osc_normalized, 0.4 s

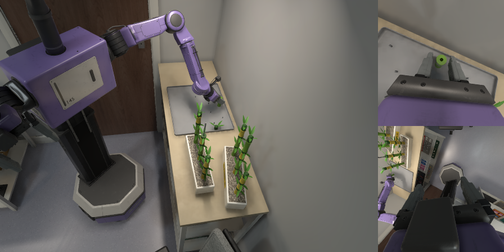R 401 -292 526, 14 26 -96, -17 -94 -28, 94. L 470 609 58, 35 62 -71, 87 -49 0, 40. Base. Camera 856 -340 1014, -33 54 -77, 81 59 6

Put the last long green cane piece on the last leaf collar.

[0.000, 0.000, 0.000, 0.000, 0.000, 0.000, -1.00, 0.002, 0.000, -0.001, 0.000, 0.000, 0.000, 0.65, 0.000, 0.000, 0.000]
